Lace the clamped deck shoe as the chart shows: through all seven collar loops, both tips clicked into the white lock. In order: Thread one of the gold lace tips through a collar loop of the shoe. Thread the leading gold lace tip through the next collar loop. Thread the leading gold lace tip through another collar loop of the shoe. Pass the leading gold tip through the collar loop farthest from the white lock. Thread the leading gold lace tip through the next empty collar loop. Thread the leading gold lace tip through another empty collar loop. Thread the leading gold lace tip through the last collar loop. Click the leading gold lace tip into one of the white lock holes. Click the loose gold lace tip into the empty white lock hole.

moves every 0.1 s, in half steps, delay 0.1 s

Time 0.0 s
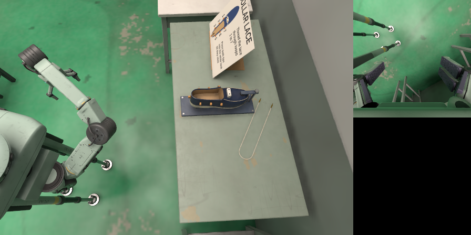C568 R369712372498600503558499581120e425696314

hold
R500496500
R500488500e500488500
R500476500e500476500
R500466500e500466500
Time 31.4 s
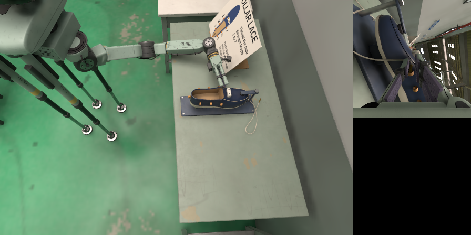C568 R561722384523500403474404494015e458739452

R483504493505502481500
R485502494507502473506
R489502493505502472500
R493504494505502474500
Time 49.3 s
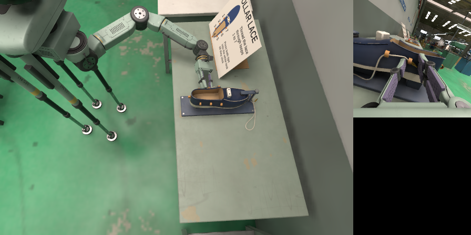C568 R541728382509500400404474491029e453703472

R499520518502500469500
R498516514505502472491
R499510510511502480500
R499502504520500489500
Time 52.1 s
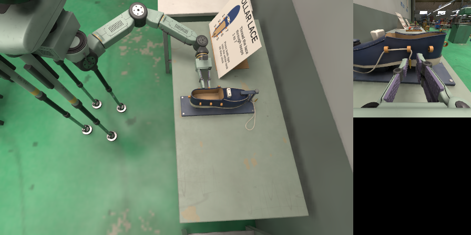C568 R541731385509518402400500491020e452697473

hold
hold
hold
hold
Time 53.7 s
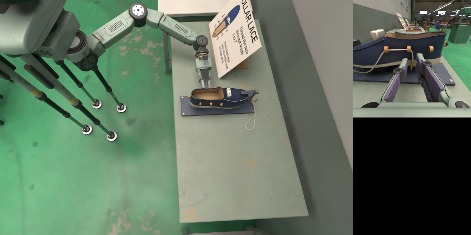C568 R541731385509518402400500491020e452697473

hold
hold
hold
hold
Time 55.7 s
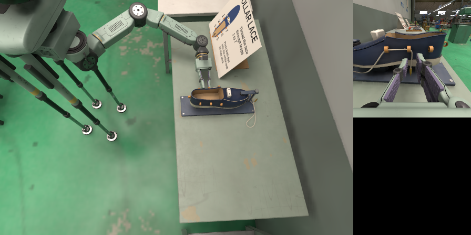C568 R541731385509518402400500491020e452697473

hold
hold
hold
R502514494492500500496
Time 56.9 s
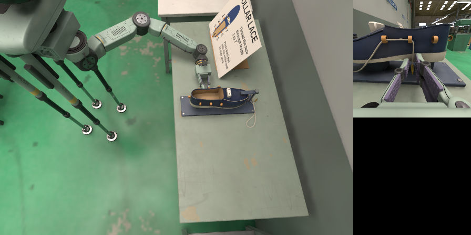C568 R542738383509504400400500491015e454709471

hold
R498500491500500500493
hold
hold
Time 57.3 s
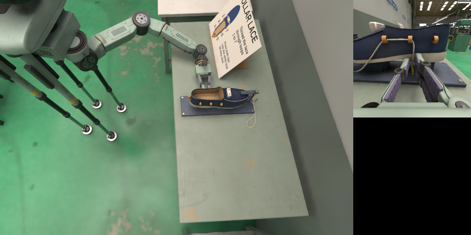C568 R542738382510503401401500490014e453710471

hold
R496500493
R496500493502502501492
hold
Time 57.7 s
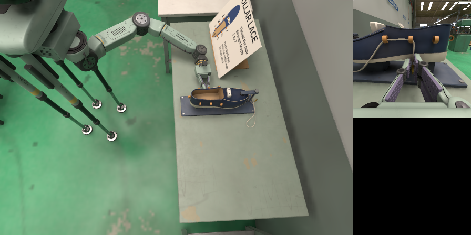C568 R542738382510504401401500490005e453709471

hold
hold
hold
R500500494500502500500
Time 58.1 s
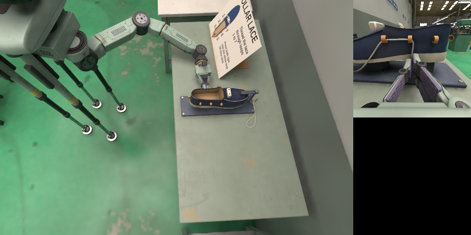C568 R542738382510504401401500490002e453709471

hold
hold
hold
hold
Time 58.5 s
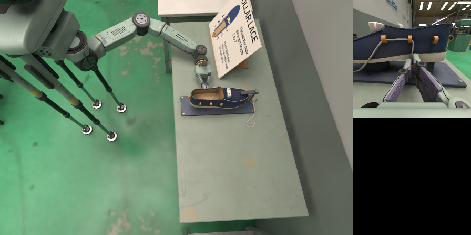C568 R542738382510503401400500490002e454710471

R498500499
R497500503
R498498508
R499498510500500500509
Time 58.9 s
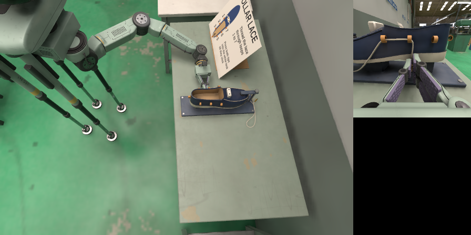C568 R541738383509504400400500491002e453709471

R500500508
hold
hold
hold
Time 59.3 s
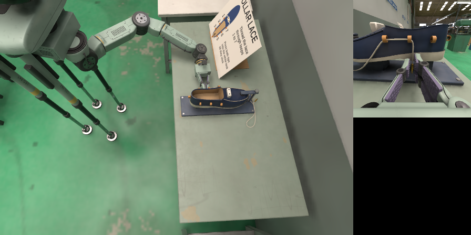C568 R541738384509504400400500491011e453710472

hold
hold
R499500496
R500500492
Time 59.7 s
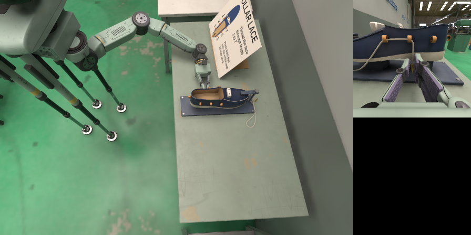C568 R541738384509504401400500491011e453710471

R501500488
R501500490
R500500494
R500500494
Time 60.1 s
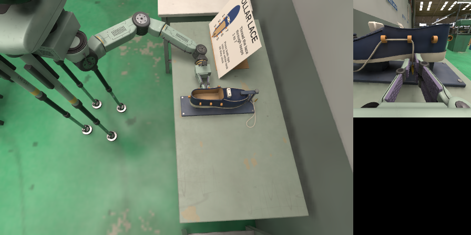C568 R541738382510504401400500490011e453710471

R500500494500502500503
R500500494500502500503
R500500494500500500503
R500500494500500500496
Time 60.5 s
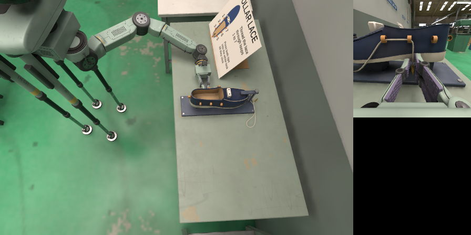C568 R541738382509504400400500491013e453710471

hold
hold
hold
hold
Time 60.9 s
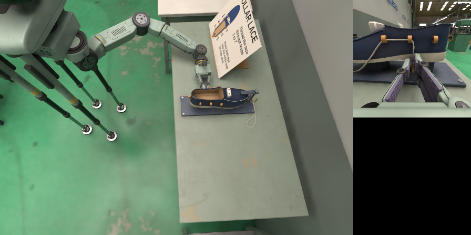C568 R542738382510504401400500490008e453710471

hold
hold
hold
hold
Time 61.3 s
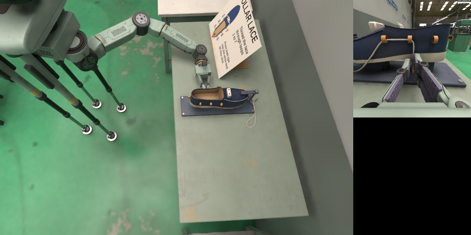C568 R541738382510504401400500490008e453710471

hold
hold
hold
hold
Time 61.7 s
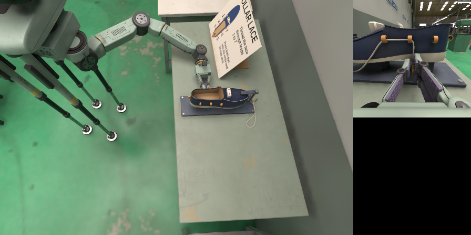C568 R541738382510504401400500490008e453710471

hold
hold
hold
hold
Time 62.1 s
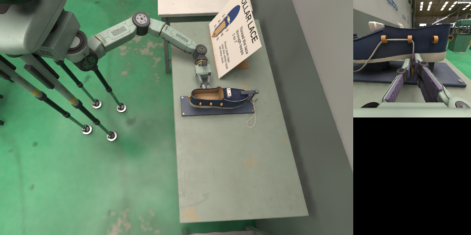C568 R541738382510504401400500490008e453710471

hold
hold
hold
hold
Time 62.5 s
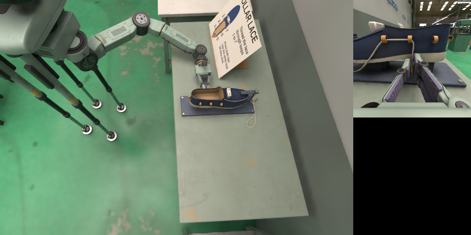C568 R541738382510504401400500490008e453710471

hold
hold
hold
hold
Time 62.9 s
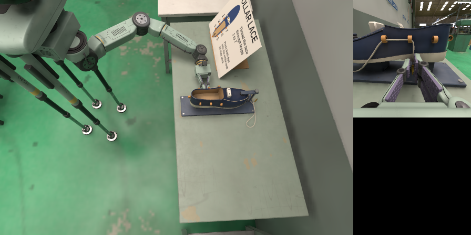C568 R541738382510504401400500490008e453710471

hold
hold
hold
hold
